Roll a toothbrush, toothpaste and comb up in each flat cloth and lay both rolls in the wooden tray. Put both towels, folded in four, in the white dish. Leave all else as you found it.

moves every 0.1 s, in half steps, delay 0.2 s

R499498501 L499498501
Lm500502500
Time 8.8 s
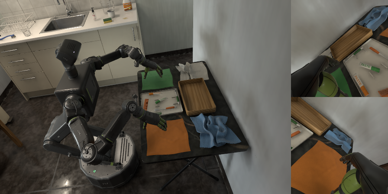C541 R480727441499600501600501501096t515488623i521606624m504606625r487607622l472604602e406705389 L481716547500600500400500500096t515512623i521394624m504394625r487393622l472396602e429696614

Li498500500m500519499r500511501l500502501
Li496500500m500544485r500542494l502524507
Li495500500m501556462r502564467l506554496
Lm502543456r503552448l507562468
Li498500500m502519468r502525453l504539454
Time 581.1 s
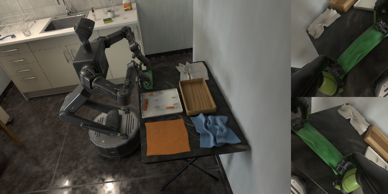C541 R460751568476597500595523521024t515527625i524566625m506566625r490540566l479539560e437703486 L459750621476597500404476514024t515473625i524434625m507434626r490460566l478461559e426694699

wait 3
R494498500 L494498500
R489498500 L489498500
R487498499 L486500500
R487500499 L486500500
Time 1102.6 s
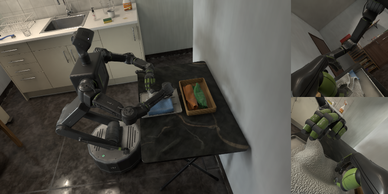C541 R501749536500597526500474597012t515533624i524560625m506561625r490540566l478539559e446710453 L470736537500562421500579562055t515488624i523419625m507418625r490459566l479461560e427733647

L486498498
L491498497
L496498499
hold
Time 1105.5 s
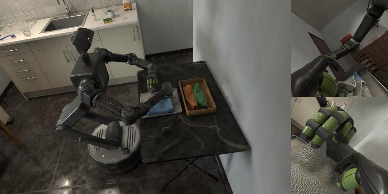C541 R501749536500597526500474597012t515533624i524560625m506561625r490540566l478539559e446710453 L475733530500562421500579562055t515488624i523419625m507418625r490459566l479461560e433732641

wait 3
R497482500e503486497
R497462500e504476496
R499454499t500498500
R499458499t500501499m500500499
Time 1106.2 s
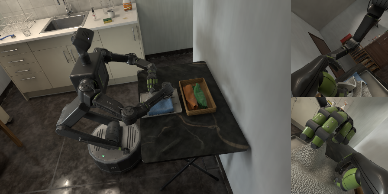C541 R501747536500597526500474597013t515532625i524560625m506561626r490540566l478539559e446708452 L475733530500562421500579562055t515488624i523419625m507418625r490459566l479461560e433732641

R499462499500504500500t500502499
R498466493499508501500
R498468484497510503500t500501500
R498468479497510503500
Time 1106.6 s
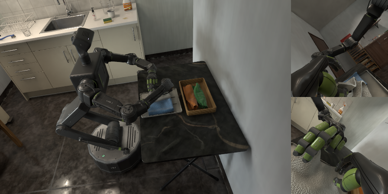C541 R501739536500597526502474597013t515532624i524560625m506560625r490540566l478539559e446704451 L475733530500562421500579562055t515488624i523419625m507418625r490459566l479461560e433732641

R496470472499510501500
R498470465499510501500
R497470456497510503500
R498474449496510502500e479480469
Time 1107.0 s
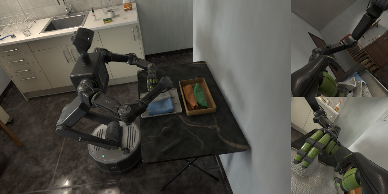C541 R501732530500597524510476597012t515533624i524560625m506561625r490540566l478539559e444701446 L475733530500562421500579562055t515488624i523419625m507418625r490459566l479461560e433732641

R497474442496510502500e476480467
R497474436497510503500e474486467
R497478431497508503500e471488467
R498480426497508503500e472484468
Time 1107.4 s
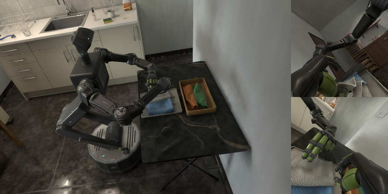C541 R501727518501598521518479596012t515533624i524560625m506561625r490540566l478539559e439697439 L475733530500562421500579562055t515488624i523419625m507418625r490459566l479461560e433732641

R498482418497510503500
R497482412497510503500
R497482407499510501500
R497488404497510503500
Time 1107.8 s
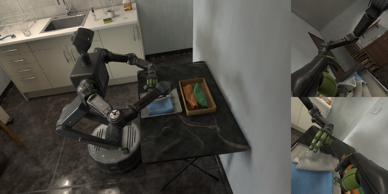C541 R500723501500598520525481595012t515533624i524560625m506561625r490540566l478539559e431694431 L475733530500562421500579562055t515488624i523419625m507418625r490459566l479461560e433732641

R498490397496510502500
R496492403496508502500e471488478
R497494439
R498496482499502501500
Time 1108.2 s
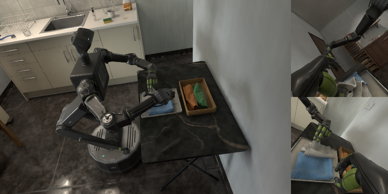C541 R500721479501598518533483593012t515533624i524560625m506561625r490540566l478539559e424693426 L475733530500562421500579562055t515488624i523419625m507418625r490459566l479461560e433732641

hold
hold
hold
hold
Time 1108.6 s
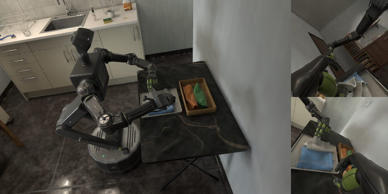C541 R500720474500598517534484592012t515533624i524560625m506561625r490540566l478539559e424693425 L475733530500562421500579562055t515488624i523419625m507418625r490459566l479461560e433732641

R499496504
hold
L499498501
R497498503
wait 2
L507490496
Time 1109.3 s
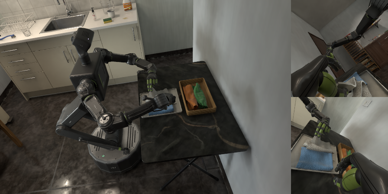C541 R500720474500598517534484593012t515533624i524560625m506561625r490540566l478539559e424693425 L475733530500562421500579562055t515488624i523419625m507418625r490459566l479461560e433732641

L515482490
L517480488
L517482488
L517486488
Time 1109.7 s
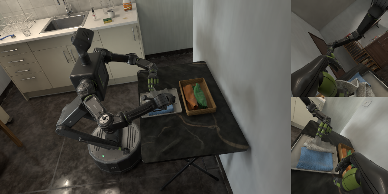C541 R500720474500598517534484593012t515533624i524560625m506561625r490540566l478539559e424693425 L478730527500562421500579562055t515488624i523419625m507418625r490459566l479461560e436731639

L517490488
L518494487
L518496487
L517498488e514494483
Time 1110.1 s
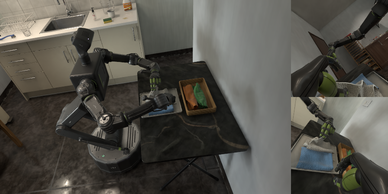C541 R500720474500598517534484593012t515533624i524560625m506561625r490540566l478539559e424693425 L482728524500562421500579562055t515488624i523419625m507418625r490459566l479461560e439730634

L515500487e514492483
L517500485
L515500487
L510500493
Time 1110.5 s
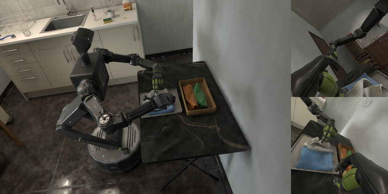C541 R500720474500598517534484593012t515533624i524560625m506561625r490540566l478539559e424692425 L486729521499562421500579562055t515488624i523419625m507418625r490459566l479461560e442729630

L503498500
hold
hold
L488492530t500494500i500505500m500505500
L479488557
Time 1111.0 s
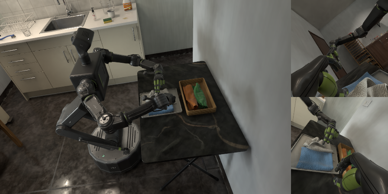C541 R500720474500598517534484593012t515533624i524560625m506561625r490540566l478539559e424693425 L488729520500562421500579562055t515488624i523419625m507418625r490459566l479461560e442729629

L475492567i500505500m500505500
L474496563t500499500i500501500m500501500
L475500559t500495500i500502500m500503500r500500499l500499499e469498548
L476506557t500498500r500501500l500499500e467496546
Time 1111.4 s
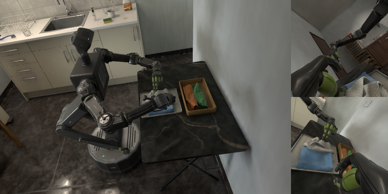C541 R500720474500598517534484593012t515533624i524560625m506561625r490540566l478539559e424693425 L484728531500562421500579562045t515483624i523424625m507423625r490459566l479461560e436729640

L475512556t500495500i500503500m500503500l500500499
L475518553t500501500i501500500m500501500r500500501l500500501
L480522542t500501500i500501500
L487524529
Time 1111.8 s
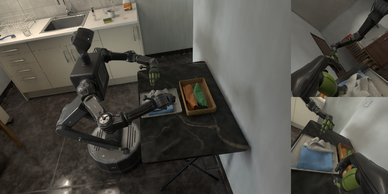C541 R500720474500598517534484592012t515533624i524560625m506561625r490540566l478539559e424693425 L479730543500562421500579562039t515480624i523426625m506426625r490460566l479461559e428729649

L493524519
L496526510
L499532504
L500532503i500499500
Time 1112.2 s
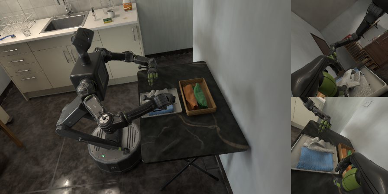C541 R500720474500598517534484593012t515533624i524560625m506561625r490540566l478539559e424693425 L476735549500562421500579562040t515481624i523426625m506426625r490460566l478461560e424732651

L497518503
L499504501
hold
hold
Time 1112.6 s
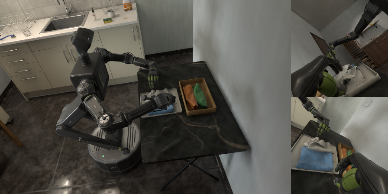C541 R500720474500598517534484593012t515533624i524560625m506561625r490540566l478539559e424693425 L477741549500562421500579562040t515481624i523425625m506426625r490460566l478461560e423734650

L494502492
L491508480e505502494
L489510476
L491508478
L492506479
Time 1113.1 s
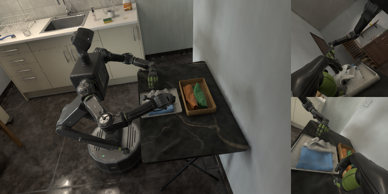C541 R500720474500598517534484593012t515533624i524560625m506561625r490540566l478539559e424693425 L476742547500562421500579562040t515481624i523425625m506426625r490460566l478461560e423735649

L494504480
L492502482
L492502482
L495500482
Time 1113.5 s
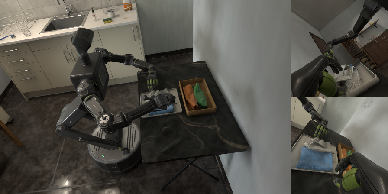C541 R500720474500598517534484593012t515533624i524560625m506561625r490540566l478539559e424693425 L474744542500562421500579562040t515481624i523425625m506426625r490460566l478461560e424736646

L497500483
L495500485
L495500485
L495498485
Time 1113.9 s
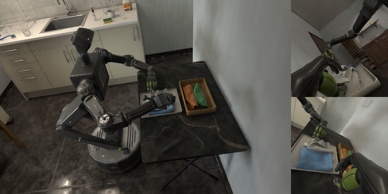C541 R500720474500598517534484593012t515533624i524560625m506561625r490540566l478539559e424693425 L474744538500562421500579562040t515481624i523425625m506426625r490460566l478461560e425738644

L497498486
hold
hold
Lt500499500
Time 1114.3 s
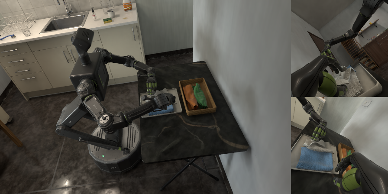C541 R500720474500598517534484593012t515533624i524560625m506561625r490540566l478539559e424693425 L473745534500562421500579562040t515481624i523425625m506426625r490460566l478461560e426738643

L499498501
Lt500495500i500504500m500505500
Lt500495500
Lt500495500i500504500m500505500
Lt500496500i500504500m500503500
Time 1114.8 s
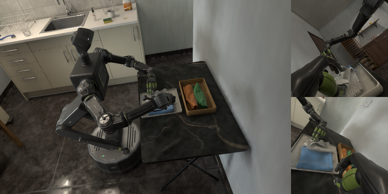C541 R500720474500598517534484593012t515533624i524560625m506561625r490540566l478539559e424693425 L473745534500562421500579562034t515478624i523428625m506430625r490460566l478461560e426738643

Li500501500r500500499l500500499
Li500503500r500500499
Lt500496499m500502499
L496500502t500499500m499500500r500500501l501500500
Lm500499500r500500501
L497500503m500499500
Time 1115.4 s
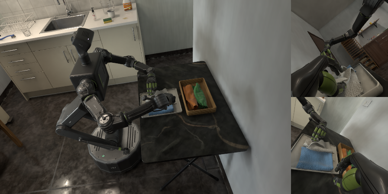C541 R500720474500598517534484593012t515533624i524560625m506561625r490540566l478539559e424693425 L473745534500562421500579562025t515473624i523433625m506433625r490460565l478461559e426738643

Lt500496500i500504500m500504500
L499502504t500495500
L499504504t500495500i500504500
L497504506t500496500i500505500m500504500
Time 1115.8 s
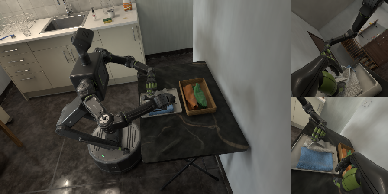C541 R500720474500598517534484593012t515533624i524560625m506561625r490540566l478539559e424693425 L473745534500562421500579562020t515470624i523436625m506435625r490460566l479461559e426738643

L499504507t500496500m500504500
L499504507t500496500i500505500m500504500
L499504507t500496500i500505500m500505500
L499502507t500495500i500505500m500505500
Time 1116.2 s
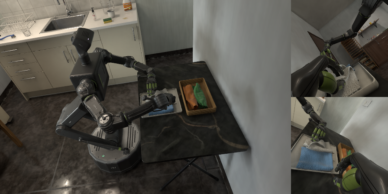C541 R500720474500598517534484593012t515533624i524560625m506561625r490540566l478539559e424693425 L473747535500562421500579562010t515465624i523441625m506440625r490460566l479461559e425739643

Lt500495500i500505500m500505500
L499500504t500495500i500505500m500505500
Lt500495500i500506500m500505500
Lt500493499i500506499m500505500
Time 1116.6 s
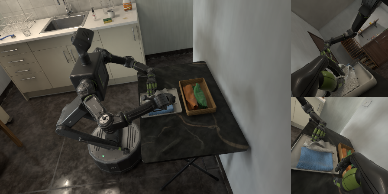C541 R500720474500598517534484593012t515533624i524560625m506561625r490540566l478539559e424693425 L473747536500562421500579562001t515462625i524446626m506445626r490460566l479461559e425739643

Lt500492499i500507498m500506499
Lt500496499i499506498m500507499
Lt500491497m500504497r500500499
Lt501486495i497507498m499506496r500500497l500500498
Lt501481494i497508497m499507495
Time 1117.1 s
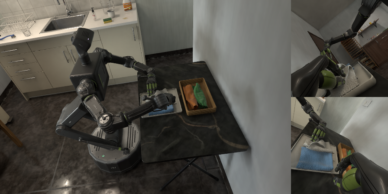C541 R500720474500598517534484593012t515533624i524560625m506561625r490540566l478539559e424693425 L473747536500562421500579562000t515463626i525450626m507448627r490460566l479461559e424739643

Lr500500497l500500497
Lr500500497
Lr500500497l501499498
L496492504r500500497l501499498e502492507
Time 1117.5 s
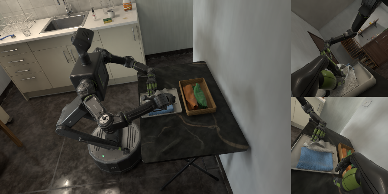C541 R500720474500598517534484593012t515533624i524560625m506561625r490540566l478539559e424693425 L473747536500562421500579562000t514461626i525451625m506447626r490460563l479461556e425739643

L495486509r500500497l501499498e500488511
L493486513l500500498e498490511
L493486513r500499497l500500498
L493488513l500500498
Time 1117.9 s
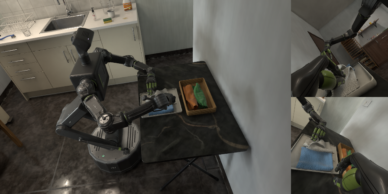C541 R500720474500598517534484593012t515533624i524560625m506561625r490540566l478539559e424692425 L472745538500562421500579562000t514461626i525451625m506448626r490460559l479460554e424737645

L492490514
L489492514r499499499l500499499
L491492516r499499499l500499499
L491492516
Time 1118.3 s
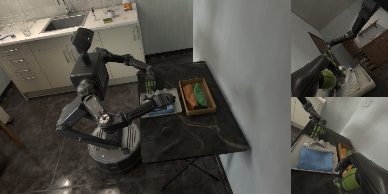C541 R500720474500598517534484593012t515533624i524560625m506561625r490540566l478539559e424692425 L471744541500562421500579562000t514461626i525451625m506448626r490459557l479459552e423736648

L491494516r500499499l500499499
L491494516
L488496516r500499499
L486496517
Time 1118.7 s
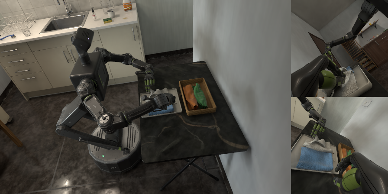C541 R500720474500598517534484593012t515533624i524560625m506561625r490540566l478539559e424692425 L469743544500562421500579562000t514461626i525451625m506448626r490458556l478458551e421736651

L486496517
L492496512
hold
hold
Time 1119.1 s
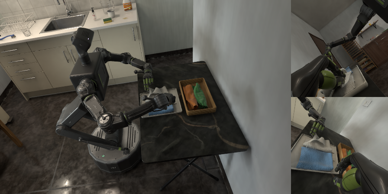C541 R500720474500598517534484593012t515533624i524560625m506561625r490540566l478539559e424692425 L467742547500562421500579562000t514461626i525451625m506448626r490457556l478458551e418735653

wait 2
R500498533501494499500
R499498562504488496500
R499500574504484496500
R502500571503484497500
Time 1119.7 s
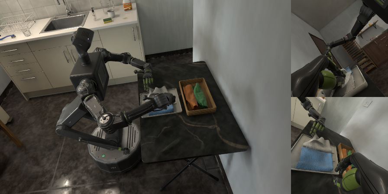C541 R500720479500598518531483593012t515533624i524560625m506561625r490540566l478539559e426693427 L467742547500562421500579562000t514461626i525451625m506448626r490457556l478458551e418735653

R501502569503486497500
R499504568504486496500
R499506568504486496500
R499506568504484496500e531502529
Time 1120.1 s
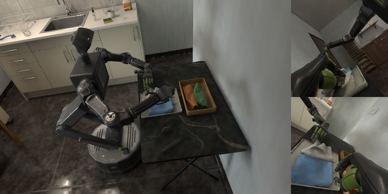C541 R501721494500598521520480596012t515533624i524560625m506561625r490540566l478539559e432695432 L467742547500562421500579562000t514461626i525451625m506448626r490457556l478458551e418735653

R499508568504484496500
R501508566506486497500
R499510565506486497500
R499512565503486497500
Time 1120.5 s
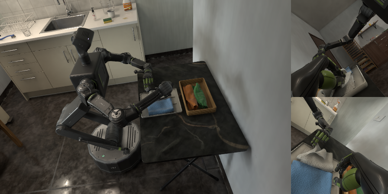C541 R501723509500597524508476597012t515533624i524560625m506561625r490540566l478539559e439697439 L467742547500562421500579562000t514461626i525451625m506448626r490457556l478458551e418735653

R498522569500492497500
R499532576496498499500e525508537
R498546578e525512540
R498552575496500499500e524516542
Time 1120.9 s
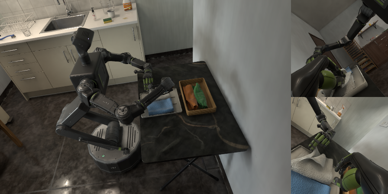C541 R501728524500597525500475597012t515533624i524560625m506561625r490540566l478539559e445699447 L467742547500562421500579562000t514461626i525451625m506448626r490457556l478458551e418735653

R499554559496500499500
R498546540497500500500
R498536520
R499528504
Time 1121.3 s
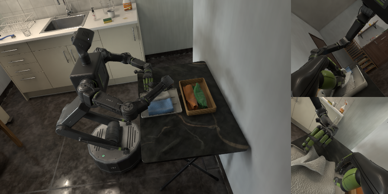C541 R501739539500598521500479598012t515533624i524560625m506561625r490540566l478539559e449703455 L467742547500562421500579562000t514461626i525451625m506448626r490457556l478458551e418735653

R499524499
R499522499
R499518499
R497516500
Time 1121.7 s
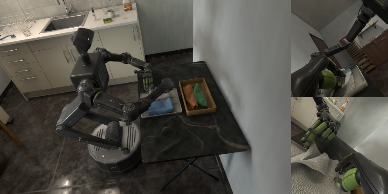C541 R501746540500598521500479598012t515533624i524560625m506561625r490540566l478539559e449707456 L467742547500562421500579562000t514461626i525451625m506448626r490457556l478458551e418735653

R497512500
R499508499
hold
hold
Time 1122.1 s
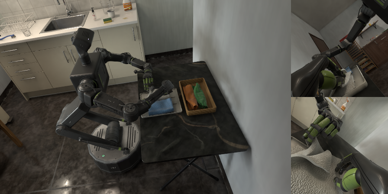C541 R501749540500598521500479598012t515533624i524560625m506560625r490540566l478539559e448708456 L467742547500562421500579562000t514461626i525451625m506448626r490457556l478458551e418735653

Rm500500501
hold
L499498499500502500500
L497500500500512500500
L499502501500522500500e524496484
L499500501500526500500
